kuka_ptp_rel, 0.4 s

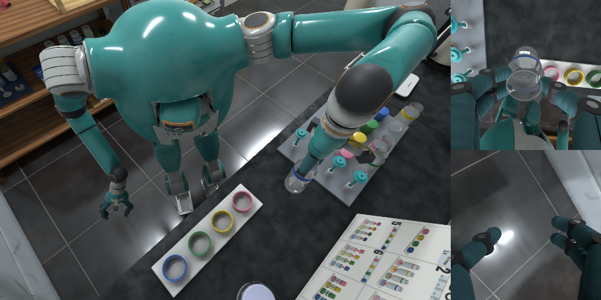R joints -18 24 -21 93 149 45 -37, 148 -386 465, 35 -37 -86, -15 -93 34, 61, tips 0 -39 145, 12 39 146, -12 39 146. L joints 114 81 -70 117 -68 96 3, 409 225 1061, 0 0 -100, 48 -88 0, 32, tips 0 24 145, 12 -25 147, -12 -25 147. Torso joints 438. Base. Camera 576 -50 1536, -48 19 -86, 33 94 3

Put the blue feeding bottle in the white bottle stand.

R: PTP_REL {A1 -0.01, A2 0.04, A3 0.03, A4 0.22, A5 0.03, A6 0.09, A7 -0.04}
R: GRIP(60.9)
L: PTP_REL {A1 4.45, A2 -20.48, A3 -3.11, A4 -8.84, A5 -2.23, A6 -2.69, A7 9.92}
L: GRIP(17.3)
